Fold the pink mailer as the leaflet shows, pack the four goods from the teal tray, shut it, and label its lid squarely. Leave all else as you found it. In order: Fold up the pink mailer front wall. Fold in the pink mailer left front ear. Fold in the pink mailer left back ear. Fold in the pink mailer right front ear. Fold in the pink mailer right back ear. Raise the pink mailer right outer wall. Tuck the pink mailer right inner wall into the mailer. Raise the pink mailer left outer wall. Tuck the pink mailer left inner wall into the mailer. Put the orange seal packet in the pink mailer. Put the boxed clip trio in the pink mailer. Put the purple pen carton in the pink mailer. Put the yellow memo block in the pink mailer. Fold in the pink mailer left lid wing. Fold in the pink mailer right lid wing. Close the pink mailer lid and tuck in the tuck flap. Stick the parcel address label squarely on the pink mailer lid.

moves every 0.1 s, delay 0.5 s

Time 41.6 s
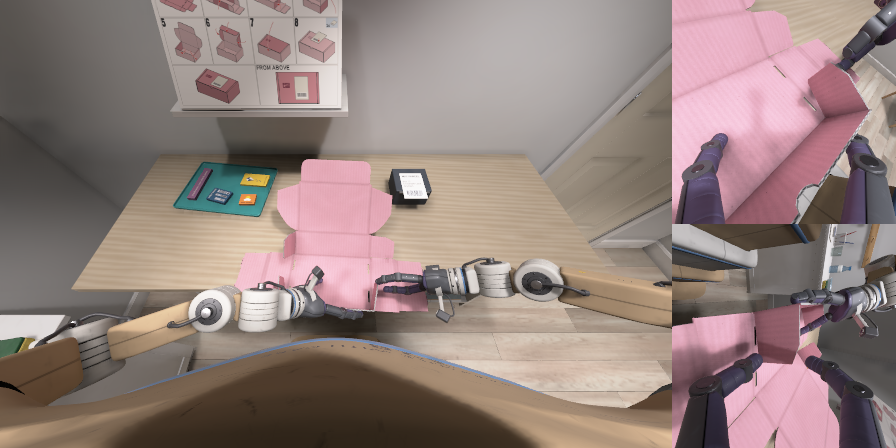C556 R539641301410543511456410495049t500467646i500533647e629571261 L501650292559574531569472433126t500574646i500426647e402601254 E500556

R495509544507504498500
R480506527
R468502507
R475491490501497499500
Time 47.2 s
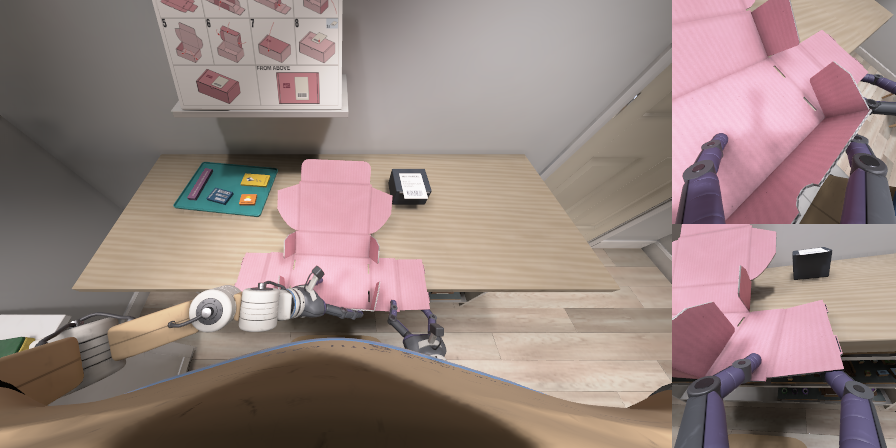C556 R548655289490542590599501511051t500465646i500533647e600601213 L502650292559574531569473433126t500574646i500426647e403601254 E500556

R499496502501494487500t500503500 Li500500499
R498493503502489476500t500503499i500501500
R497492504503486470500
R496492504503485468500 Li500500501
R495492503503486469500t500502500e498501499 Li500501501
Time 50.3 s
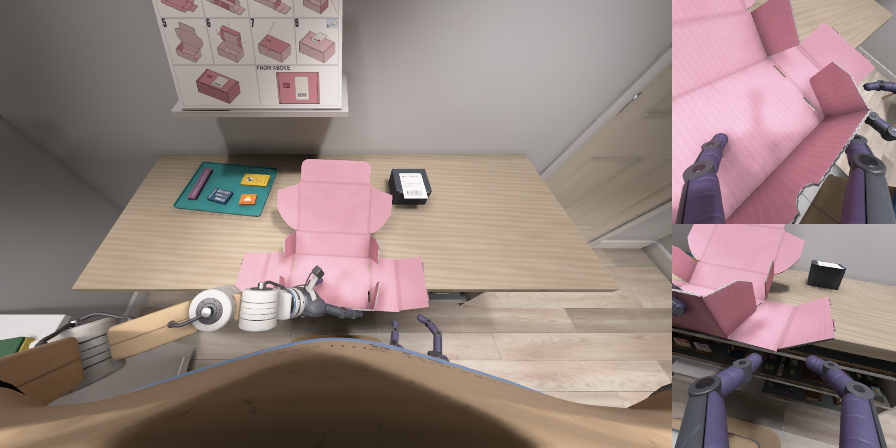C556 R547654277486540591598493518050t500466646i500533647e600597205 L501650292559574531569473433126t500573646i500426647e403601254 E500556

R506504503503494489500t500477500i500524500 Lt500498501
R509506504505491483500t500477500i500523500
R509506505505490481500
R507505511504491485500t500495499 Lt500499500
R503502522502494493500e508503519
R501499531501497497500e508504523
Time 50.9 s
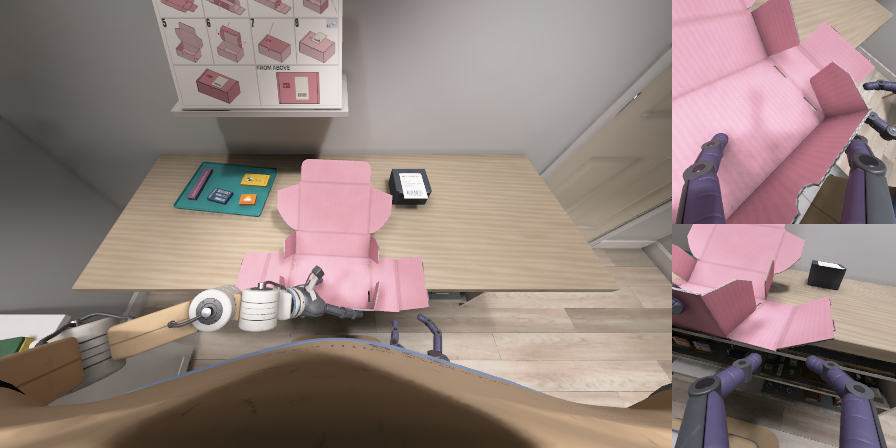C556 R548655277486540591597488520061t500461647i500538647e601597206 L501650292559574531569473433126t500574647i500426647e403601254 E500556

R500498533500497499500
R500495528499494501500
R501489519498488503500
R501485513498484505500 Li500501500
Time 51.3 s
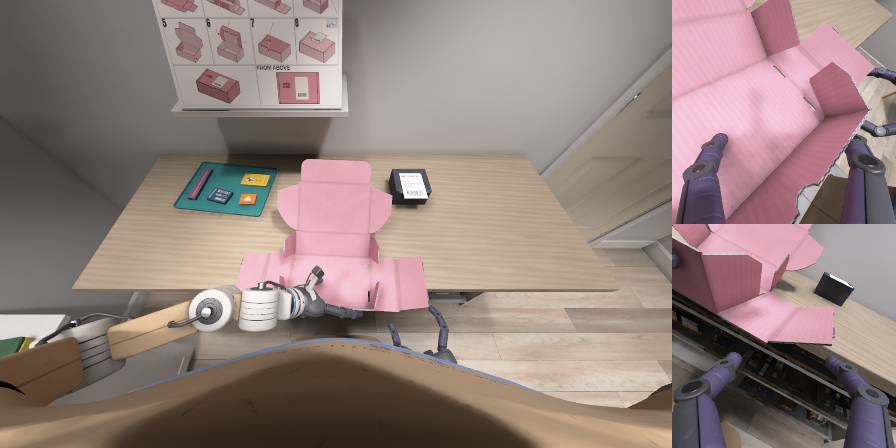C556 R551658281483537591588465531099t500442646i500557647e604598211 L501650292559574531569473433126t500573647i500426647e403601255 E500556

R501483512498483506500
R499483514497482507500
R494483519495481507500 Lt500498501
R491486523493482506500
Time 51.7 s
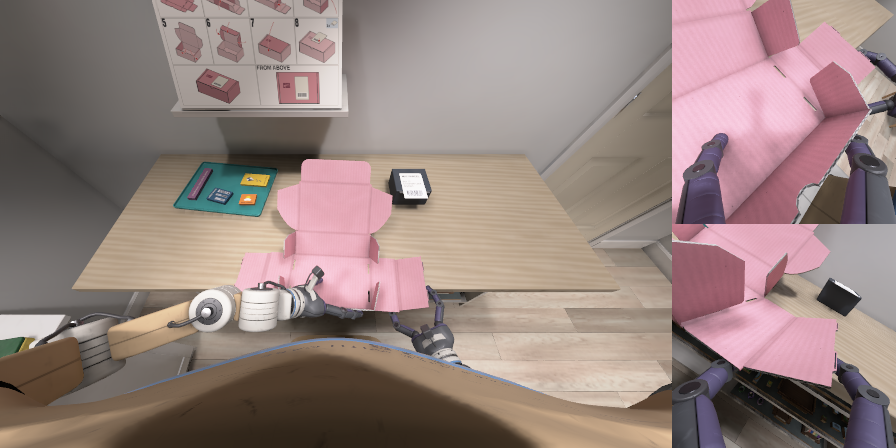C556 R552656294473538589585466541099t500441646i500557647e611596220 L501650292559574531569473433126t500573646i500426647e403601254 E500556

R489489525492483506500t500501501 Li500501501
R489493526491483507500
R489496527490484507500
R488498528490484507500
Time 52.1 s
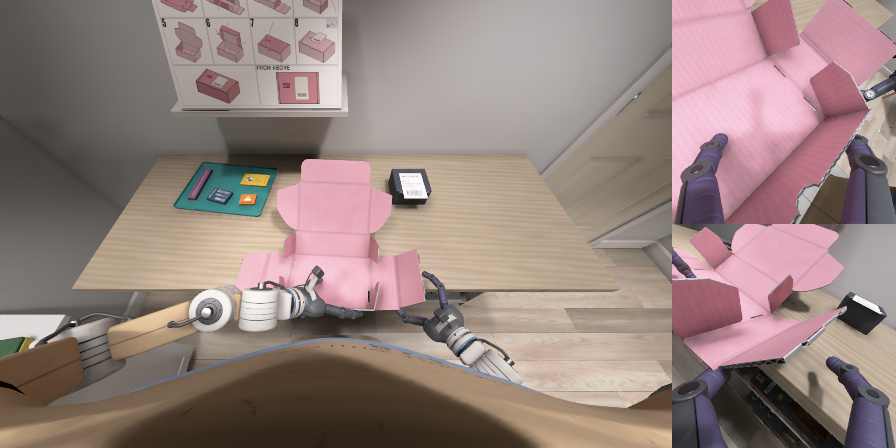C556 R550650301448538576574475563100t500441646i500557647e625586232 L501650292559574531569473433126t500573646i500426646e402601254 E500556

R487499524490485506500
R486499522490486505500
R486498522492487504500
R487496522497489502500t500501500
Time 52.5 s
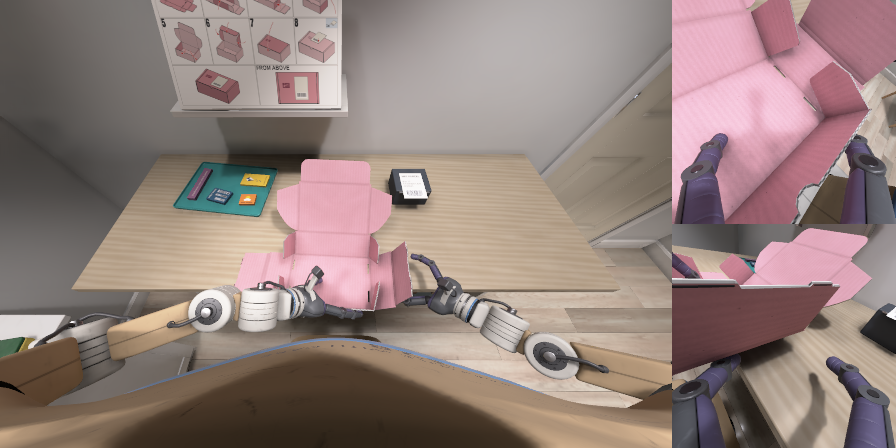C556 R546647310430541559559487579099t500441646i500557647e628580245 L501650292559574531569472433126t500573647i500426646e402601254 E500556

R490493522504492499500
R491491522508494498500t500501499 Li500501501
R492491521509495498500
R492492516510495499500
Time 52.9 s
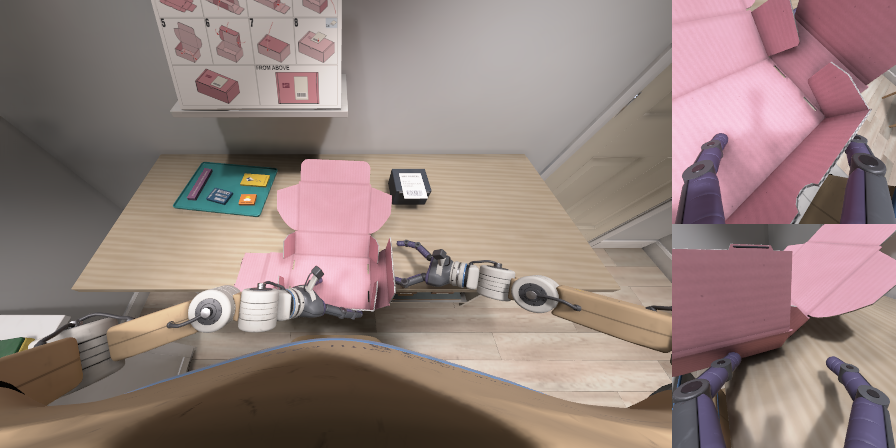C556 R541648319416541536541503591099t500441647i500558647e623581260 L501650292559574531569473433126t500573647i500426647e402601254 E500556

R492492509513494501500
R491492499514493502500 Lt500499500
R492491493515492503500 Li500501500
R492491487514492503500e501499501 L497508498495498497500
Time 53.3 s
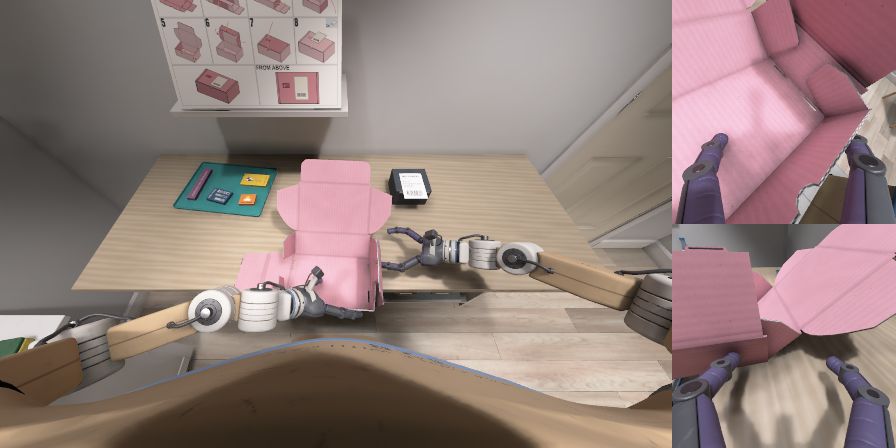C556 R538645328413540528530498595100t500441646i500558647e618580268 L501650292559574531569473433126t500573647i500426647e402601254 E500556

R492492482512492503500t500499501 L498508498495496497500
R493493479508493502500 L499508499495494497500t500499501
R493494477503494501500 L500508499495493498500t500498501
R493494478500495499500t500498500 L499508499495493498500
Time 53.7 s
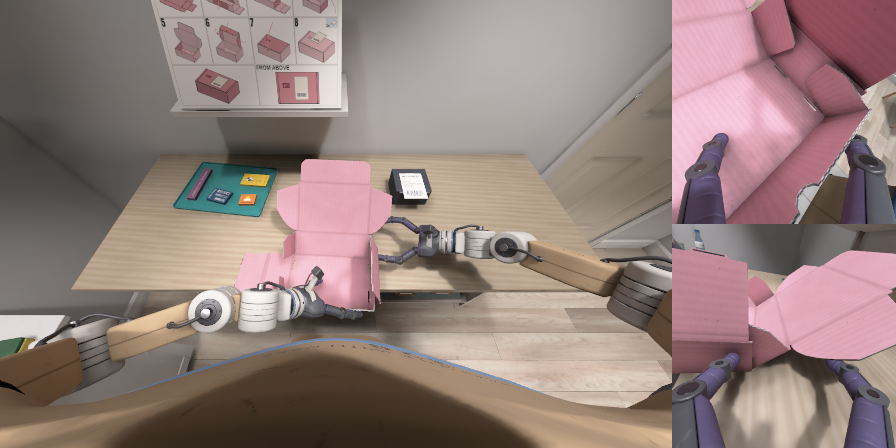C556 R535642331409533525519477596098t500443646i500558647e616580270 L501649292559574531570473434126t500573646i500426647e402601254 E500556

R493494479497496497500 L499508499495493497500
R494495484497497497500 L499508499495494497500
R496497491
Li500499500
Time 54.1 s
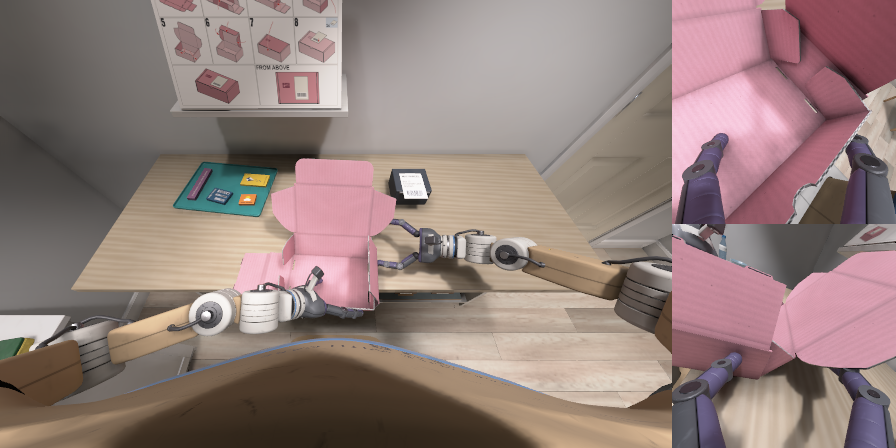C556 R533639323406527519509466594099t500443646i500558647e618579269 L502649292558574534573472437126t500574646i500427647e403602252 E500556

hold
hold
R496496498493500496500
R493494496486500494500i500498500
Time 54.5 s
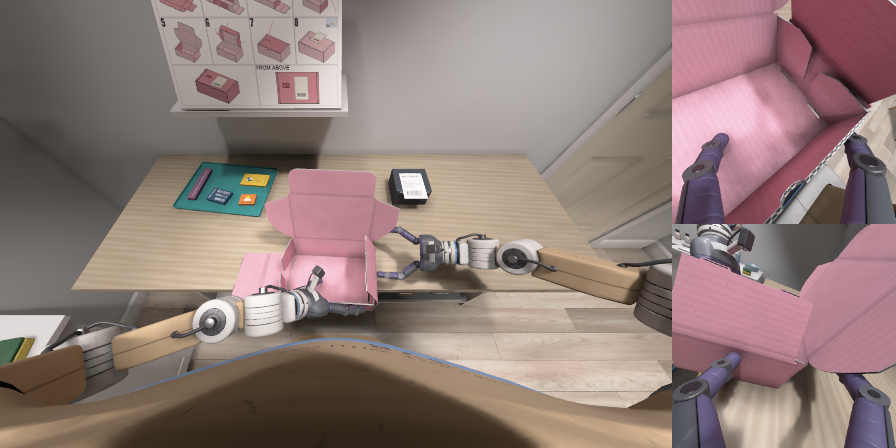C556 R531637317406531514504469595101t500441646i500559647e621577268 L502649293556574537576472441126t500573647i500427647e405602251 E500556

R493493495484501496500
R493494495484502499500
R493495495483504502500
R491495495483505504500
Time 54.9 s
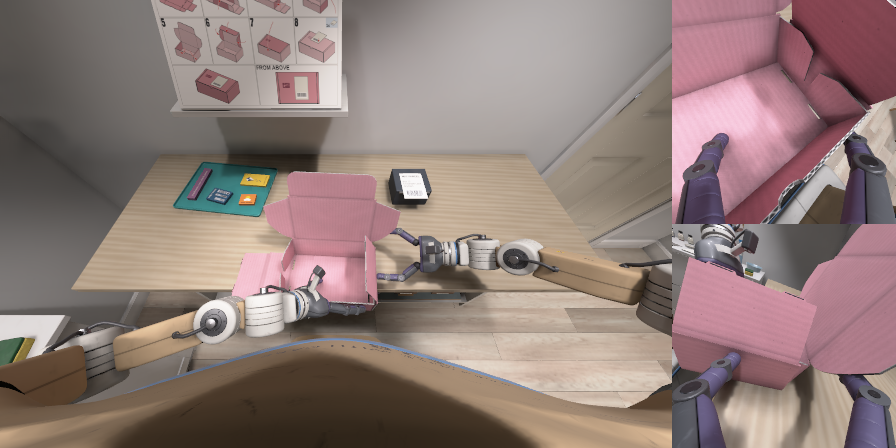C556 R531637316407534513503473596101t500441646i500559646e621576269 L502649293556574537576472441126t500573647i500426647e405602251 E500556

R488498494485508504500t500501500i500497501
R485501494488511504500
R484505495492512502500i500496501 Li500499499
R485508496495512498500 Li500498499
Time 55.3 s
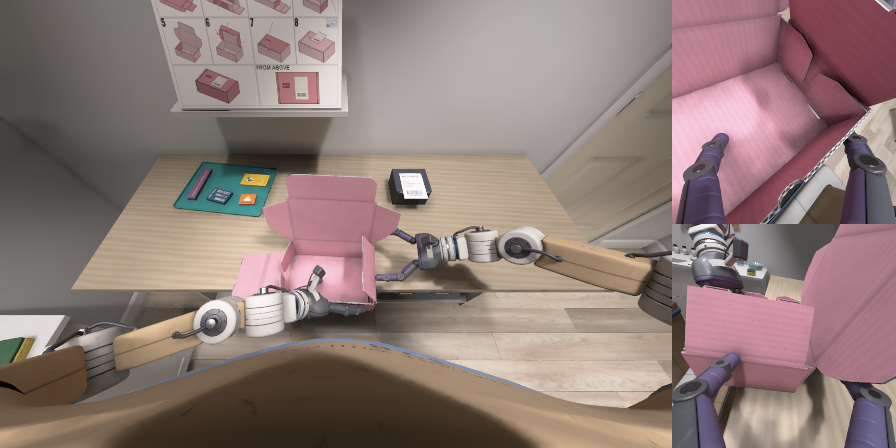C556 R529635314408538507506497600102t500441646i500559646e621575271 L502649293556574537576472441126t500573647i500427647e405602251 E500556

R487511497497511494500
R489513497499510490500t500505500i500492501e498504497
R493513498499509486500t500507501i500489502
R497512499499508484500
